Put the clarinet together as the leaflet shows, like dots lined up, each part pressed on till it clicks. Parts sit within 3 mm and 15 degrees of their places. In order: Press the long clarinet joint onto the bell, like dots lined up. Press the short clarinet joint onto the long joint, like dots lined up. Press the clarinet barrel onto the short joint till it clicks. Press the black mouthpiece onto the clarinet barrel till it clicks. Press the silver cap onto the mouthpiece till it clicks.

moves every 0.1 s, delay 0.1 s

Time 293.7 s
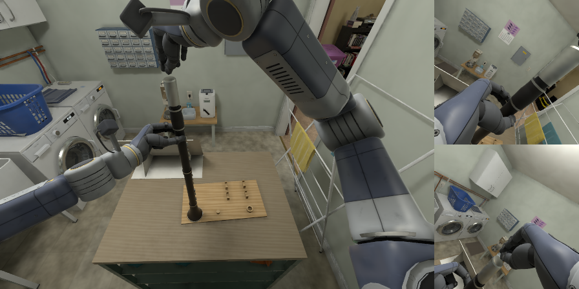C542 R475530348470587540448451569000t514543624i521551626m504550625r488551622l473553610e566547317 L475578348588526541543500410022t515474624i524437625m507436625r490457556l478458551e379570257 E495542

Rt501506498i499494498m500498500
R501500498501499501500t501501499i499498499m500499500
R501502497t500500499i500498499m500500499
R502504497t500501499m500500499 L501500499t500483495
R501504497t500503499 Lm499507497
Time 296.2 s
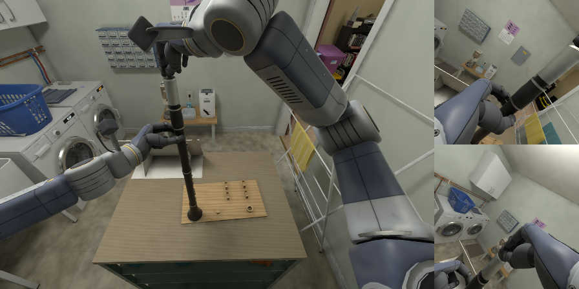C542 R475533348469586540447449568000t513547623i522551626m504550626r488547622l473549610e567550317 L474578348587526541543500410022t516473624i524437626m507435625r490457556l478458551e379570257 E495542

R501486497t502500500
R501491498t502501500i499495498
Rt502503499m500498499
R502499499i498494498
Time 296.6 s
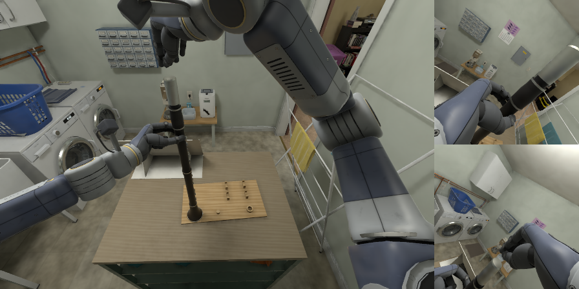C542 R475527347469586540447450568000t514547622i522551626m504550625r488550622l473552610e565547317 L474578348588526541543500409022t515473624i524437625m507435625r490457556l478458551e379570257 E495542

Rt503505498i498493497m501497498
Rt502499500i499495498m501499499
Rt502496501i500497499m500500499
Rt501497500
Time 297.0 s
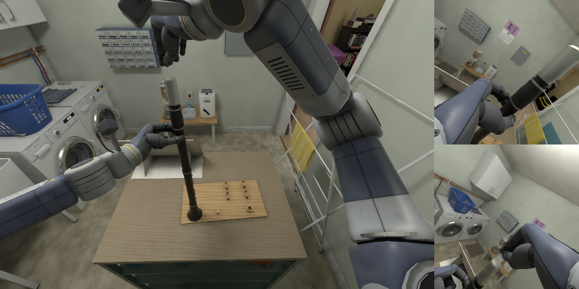C542 R475527348469586540447449568000t514547622i522552626m504550625r488551622l473552610e565547317 L474578348588526541543500410022t515473624i524437625m507435625r490457556l478458551e379570257 E495542

R501498499t501496500i500498499m499501500r500501500l499501500 Lt500486496i498509497m499507497
R503492502500499501500t500486503i501509502m499511503r499511502l497511502 L501500499500499500500t500496499i500503499m500502499
R506487507499496503500t500469504i502528503m499528503r499523502l497525502 L501500499500498500500t500501500i500499500m500499500
R511491517499492505500t501462502i501534501m500532501r500531500l499529500 Lt500502500i500498500m500498500
R515501526499489507500t501471499i499524498m501522498r501523499l501523498e515526501 Lt500503500i500497500m500497500
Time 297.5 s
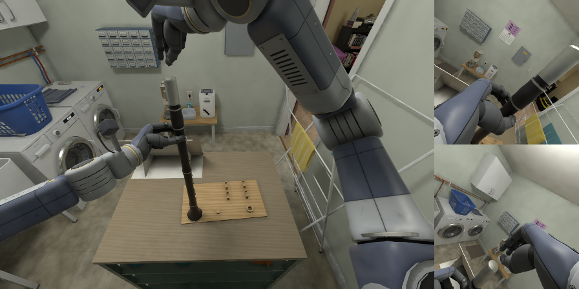C542 R476524349467586539446449567015t514532625i523562628m502563628r487562623l470565612e565547317 L474578348587526542544499410025t516475624i525436626m507434625r490457556l478458551e379571258 E495542

R517515529499488509500i498515497m501515498r501513499l502513498 Lt500504500i500495500m500495500
R517527527498487510500i498507498r500509499l502506498 L500499498t500512500i500486500m500488500r500502504l500500503
R515536523498488509500t500499500l501504498 L491496494500501500500t500519500i499478499m500481500r500501503l501502505
R512541520499489508500i499500499m501501499 L480493489i499482500m500483500r500502507l500501503
